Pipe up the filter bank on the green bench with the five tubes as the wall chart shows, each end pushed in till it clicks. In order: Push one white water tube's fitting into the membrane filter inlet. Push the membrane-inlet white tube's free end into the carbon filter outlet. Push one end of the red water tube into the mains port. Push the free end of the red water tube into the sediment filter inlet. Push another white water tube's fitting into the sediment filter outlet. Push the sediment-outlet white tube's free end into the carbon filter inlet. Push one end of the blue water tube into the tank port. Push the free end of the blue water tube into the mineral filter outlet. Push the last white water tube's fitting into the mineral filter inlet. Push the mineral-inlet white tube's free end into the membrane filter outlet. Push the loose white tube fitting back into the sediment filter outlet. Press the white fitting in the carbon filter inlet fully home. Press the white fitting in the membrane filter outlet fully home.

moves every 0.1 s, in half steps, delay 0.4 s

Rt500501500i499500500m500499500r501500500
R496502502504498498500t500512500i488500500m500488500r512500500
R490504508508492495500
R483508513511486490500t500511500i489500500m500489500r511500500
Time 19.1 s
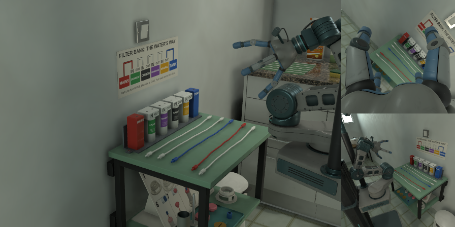C519 R561580599417553518531517594160t500407658i593500658m500593658r407500658e651596583

R475512518514480488500t500510499i490500499m500490499r510500499e495478509
R468516523520476486500t500511500i489500500m500489500r511500500e493474508
R464518525523472486500t500511500i489500500m500489500r511500500e487470506
R463518527523470486500t500512500i489500500m500489500r511500500e479466504
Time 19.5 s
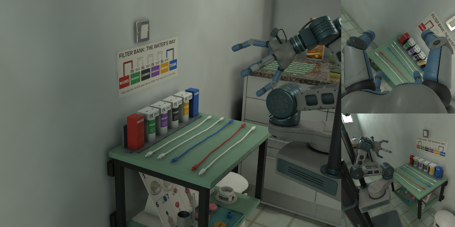C519 R560581600418554517528512595146t500418658i583500658m500583658r417500658e650595583

R463518527523470486500t500511500i489500500m500489500r511500500e478460506
R464518525523468486500t500511500i489500500m500489500r511500500e474456505
R464518525522468487500t500512500i489500500m500489500r511500500e462454501
R463518527521466489500t500512500i489500500m500489500r511500500e462454505
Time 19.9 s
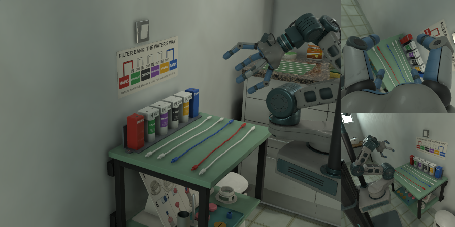C519 R553584605422561510509495600122t500430658i571500658m500571658r429500658e648588584

R464518525521466489500t500512500i489500500m500489500r511500500e468454514
R467520524521466489500t500512500i488500500m500488500r512500500
R470524519520464491500t500512500i488500500m500488500r512500500
R472528516518464492500t500513500i487500500m500487500r513500500
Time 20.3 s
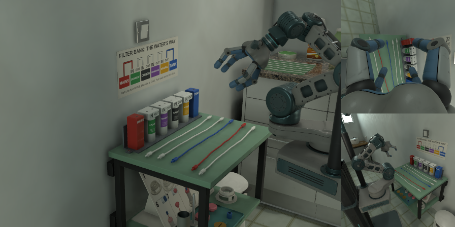C519 R545589610427569502483479596095t500445658i559500658m500559658r441500658e641578585

R477530514517464494500t500513500i487500500m500487500r513500500
R482532508517462494500t500513500i487500500m500487500r513500500
R485536505516462493500t500506500i487500500m500487500r513500500
R490542501515462495500t500503499i495500499m500495499r505500499
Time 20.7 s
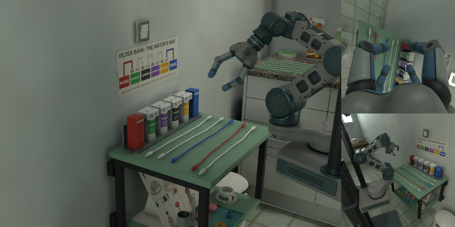C519 R538594615434575494456468584067t500460658i546500658m500545658r455500658e633568588

R495546497514462497500t500510496i485500494m500485494r515500494
R500548496514462499500t500503500i495500500m500495500r505500500
R503552490514460499500t500509496i485500494m500485494r515500494e484486504
R508556486513460498500t500515492i475500487m500475487r525500487e484486504
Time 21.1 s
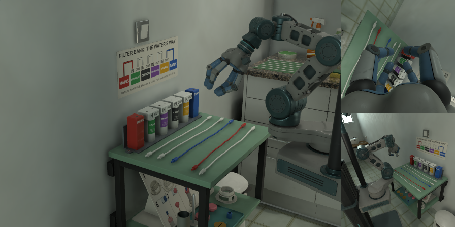C519 R534602616441579485433462564039t500472658i531500658m500531658r469500658e627561591

R509558485512460500500t500497502i503500502m500503502r497500502
R510550487509466501500t500492504
R508536491507476500500
R505528491504482500500e485492498
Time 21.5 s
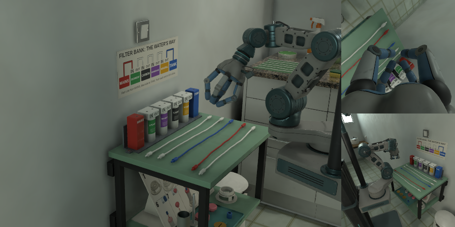C519 R534613614447582476417457536020t500480655i519500654m500519654r481500654e624558594

R502526492504482500500e461486475
R503528490504480500500e439478457
R506540485506474501500e437474469
R507554484505466503500e449474495
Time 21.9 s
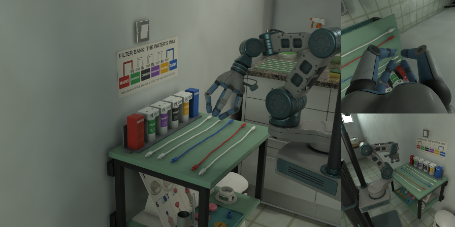C519 R536623611454583470411456514028t500476657i523500657m500523657r477500657e622556597

R501560482505470503500e461478514
R493560480505480503500e471486518
R491546480503490502500e478492513
R489530487e484496507
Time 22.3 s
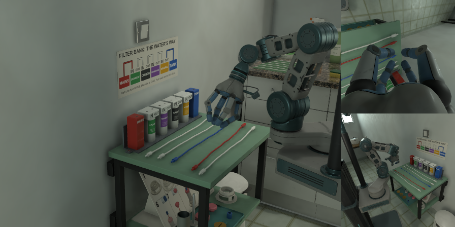C519 R537631609458584465411454496030t500475657i525500658m500525658r475500658e611551591

R494516494
hold
hold
R500498500
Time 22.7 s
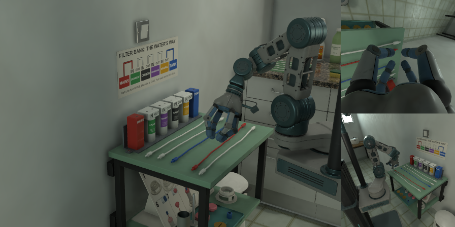C519 R536642604462584461414453483030t500475657i525500658m500525658r475500658e604548595

hold
hold
R495516497t500504500i495500500m500495500r505500500
R489534491
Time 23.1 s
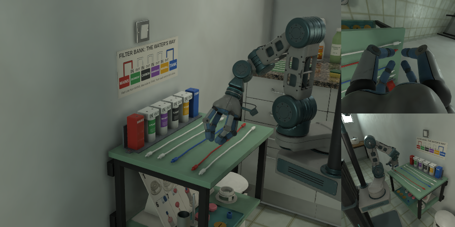C519 R536644604462584461413453483030t500475657i525500658m500525658r475500658e603547596

R485552486t500504500i495500500m500495500r505500500e466506522
R480562483501500498500t500504500i495500500m500495500r505500500e455512525
R478566478501500498500t500504500i495500500m500495500r505500500e452520525
R476562478t500504500e457524518
R481550482t500506497i489500495m500489495r511500495e469524509
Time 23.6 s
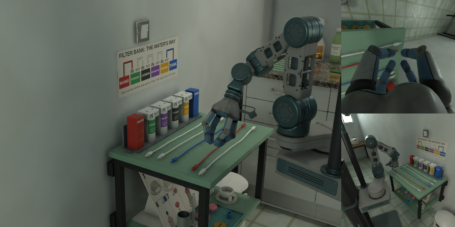C519 R534647603462584461413453483025t500478657i522500658m500522658r478500658e601547598

R487534487t500502500i499500500m500499500r501500500e478522506
R492524493
R494518494
R496510495
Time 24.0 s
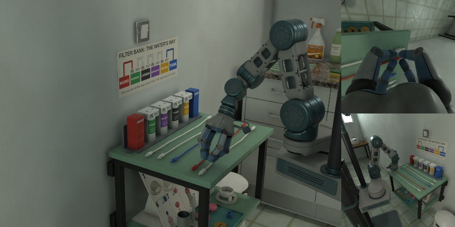C519 R530661598463584461413454483015t500483657i517500658m500517658r483500658e590551603

hold
Rt500499501
Rr499500500
hold
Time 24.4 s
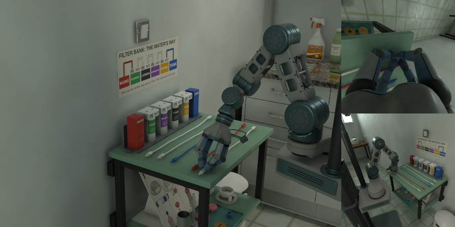C519 R527668596463584461413454483011t500485657i515500657m500515657r485500657e586555605

R500498500t500498501
R497494498
R489496484501500498500
R481498470505500496500t500500499
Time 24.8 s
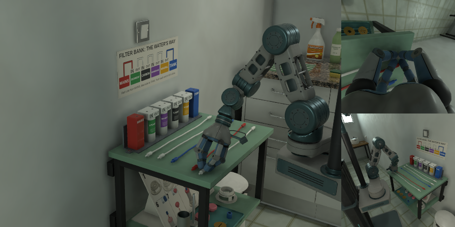C519 R527668596462584461413454483011t500485657i515500658m500515658r485500657e586555605

R474500457507502492500
R470500452508502491500t500501500
R469502451510502487500
R470504452514502485500
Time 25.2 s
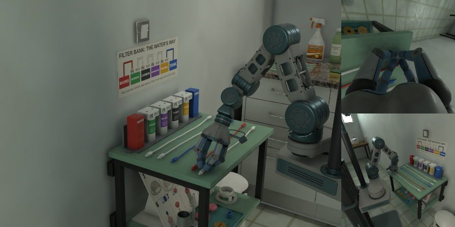C519 R526667595463584462413454483012t500483658i515500658m500515658r484500657e586555603

R470510452511502490500
R470518452506500494500
R473526456504500498500
R476528458503500499500
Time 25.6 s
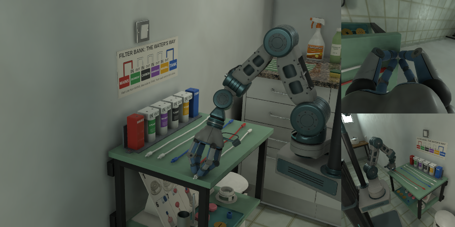C519 R520667585469589467409462482012t500484658i515500658m500515658r484500657e584555595

R480528463
R483526474502500501500
R490516485
hold
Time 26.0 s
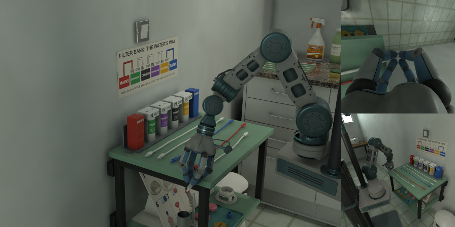C519 R514671575475593473407469480012t500485658i515500658m500515658r484500657e578558589

hold
hold
hold
Rt500497500i503500500m500503500r497500500
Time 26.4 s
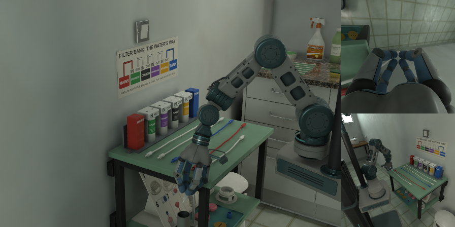C519 R510676569475593474407469480012t500484658i515500658m500515658r484500657e573561586

Rt500490500i510500500m500510500r491500500
hold
hold
hold
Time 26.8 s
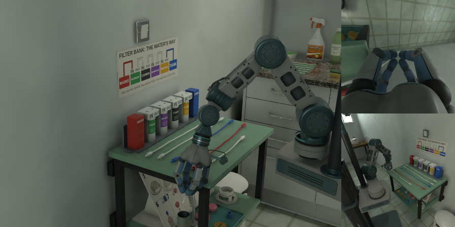C519 R510676569474593474407469480012t500484658i515500658m500515658r484500657e573561586

hold
hold
hold
hold
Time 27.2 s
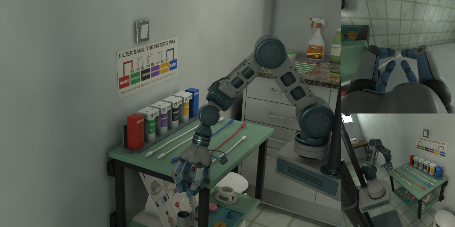C519 R510676569474593474407469480030t500475658i524500658m500524658r476500657e573561586

R498504499499502495500
R495508497495502488500
R493508496495502485500
R493508496495502485500
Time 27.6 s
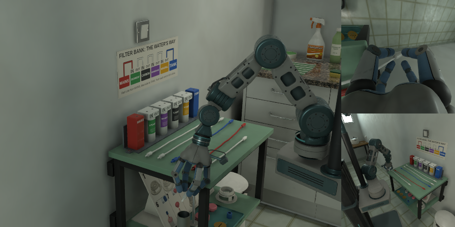C519 R510676569474593474407469480031t500475658i525500658m500525658r475500657e573561586

R496506495496502491500
hold
hold
hold
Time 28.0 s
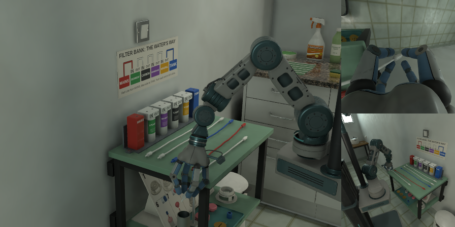C519 R510678568481594472405475481031t500475658i525500658m500525658r475500657e570563587

hold
hold
hold
R502498501511498509500t500506500i495500500m500495500r505500500
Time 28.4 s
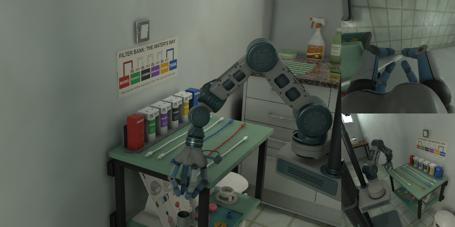C519 R509679568484594470404479483031t500475658i525500658m500525658r475500657e567565587

R504494500520494517500
R505494499516496512500t500506500i495500500m500495500
Rt500506500i495500500m500495500r505500500
Rt500506500i495500500m500495500r505500500
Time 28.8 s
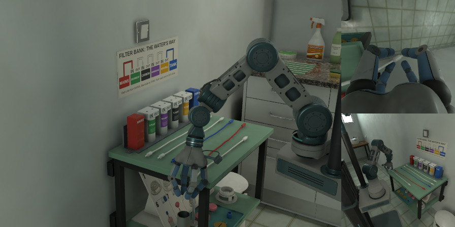C519 R509679568484594470404479483031t500475658i525500658m500525658r475500657e568565587

Rt500504500i495500500m500495500r502500500
Rt500500499i495500500m500495500r499500500
Ri495500500m500499500
hold
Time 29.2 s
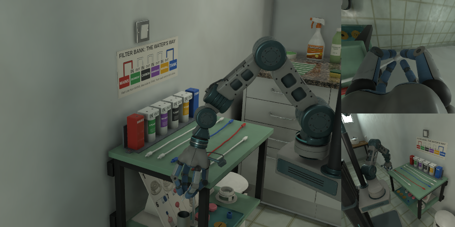C519 R509678568478595479406473478019t500481658i520500658m500520658r480500657e572562583

Rt500513494i485500491m500484491r517500492
Rt500517492i481500487m500478487r524500488
Ri482500487m500479487r523500487
Rt500515492i484500489m500482489r523500487
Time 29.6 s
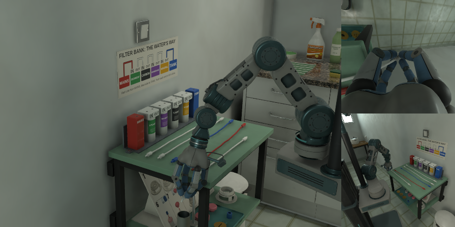C519 R509678568478595479406473478013t500483658i515500658m500516658r481500658e572562583

Ri484500490
Rt500516492i483500489m500481489r524500486
Rt500516491i482500488m500480487r525500485
hold
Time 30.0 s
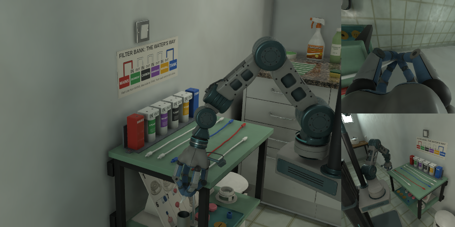C519 R509678568478595479406473478004t500486657i508500654m500510655r483500657e572562583

Rt500510494i489500493m500487492r518500490
Rt500498498i504500499m500502498r503500496
Rt500489501i515500503m500513502r493500500
Rt500488501i516500503m500514502r491500500
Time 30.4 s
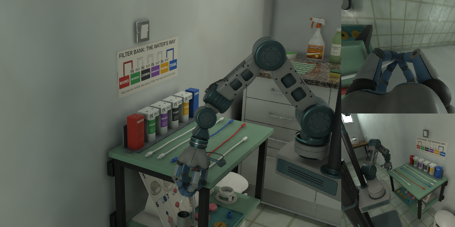C519 R509678568478595479406473478004t500487657i509500655m500510655r484500657e572562583

Rt500488502m500514503r491500501
Rt500496500m500507501r495500501
Rm500502500
Rt500502500r501500500
Rr501500500
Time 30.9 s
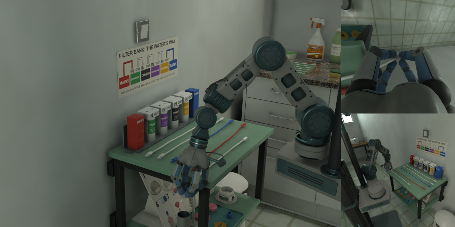C519 R509678568478595479406473478021t500478657i519500656m500519656r479500656e572562583

hold
hold
hold
hold
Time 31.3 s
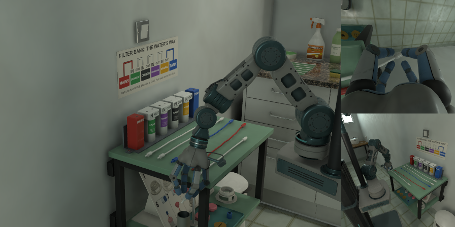C519 R509678568478595479406473478032t500474657i525500657m500525657r474500657e572562583

hold
hold
hold
hold
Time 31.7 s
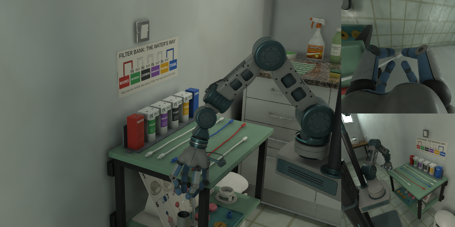C519 R509678568478595479406473478031t500475657i525500658m500525657r475500657e572562583

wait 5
Re494494506
hold
Re493494508
hold
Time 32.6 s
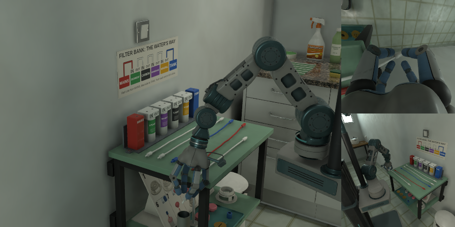C519 R509678568478595479406473478031t500475657i525500658m500525657r475500657e572562583

hold
hold
R501506494495498504500
R500512488491496507500
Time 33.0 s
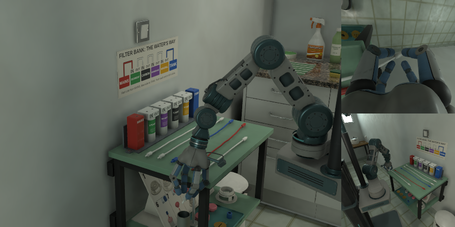C519 R510678568478595479406473478031t500475657i525500658m500525657r475500657e571561584

R500508493492498505500
hold
hold
Rt500505500i495500500m500496500r504500500
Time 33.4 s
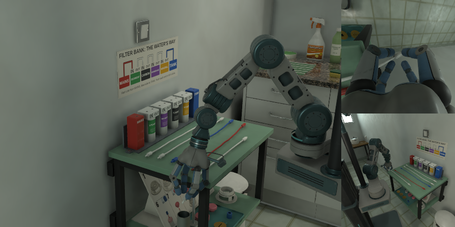C519 R509678567477595478407472478031t500475657i525500658m500525657r475500657e570561584

hold
R500500500t500505500i495500500r504500500
Rt500505500i495500500m500496500r505500500
Rt500505500i495500500m500496501
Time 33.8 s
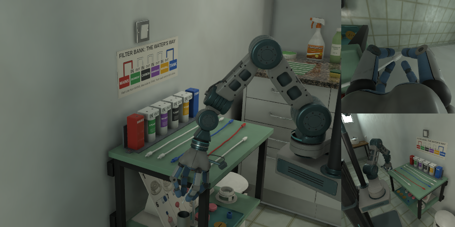C519 R509679566475593475407469478031t500475657i525500658m500525657r475500657e569562585

Rt500500499i495500500r499500500
Rt500499500i495500500m500496501r499500500
Ri495500500m500495500
Ri495500500m500494500
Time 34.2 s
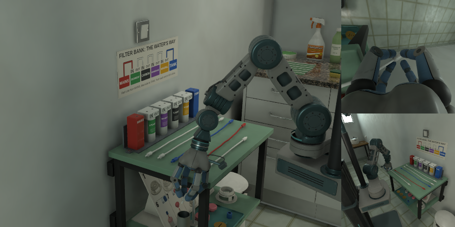C519 R509679566475593475407469478022t500481658i520500658m500521657r479500657e569562585

Ri495500500m500494500
Ri495500500m500494500
Rt500500499i494500499m500496499
Rt500507497i491500495m500490495r510500496
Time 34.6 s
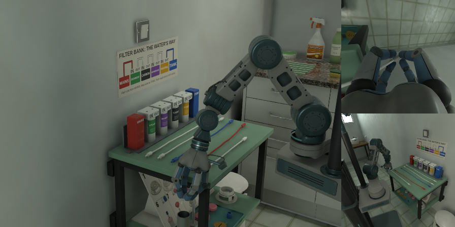C519 R509679566475593475407469478017t500481658i514500658m500517658r478500658e569562585

Rt500516491i478500485m500477485r524500487
Rt500524486i468500474m500467474r535500477
Rt500519489i472500479m500471479r530500481
Rt500517491i473500480r529500482
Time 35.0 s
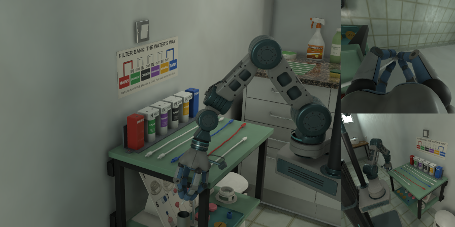C519 R509679566475593475407469478013t500480658i510500658m500512659r478500658e569562585

hold
hold
hold
R498480503504496500500
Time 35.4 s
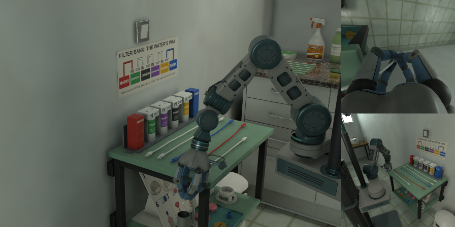C519 R509679566475593475407469478006t500484656i508500656m500510657r481500657e569562585

R496458507511490502500
R493434519517486503500
R489420533521482503500t500518490i472500479m500471478r531500480
R485420561524478503500t500520488i468500475m500467474r535500476
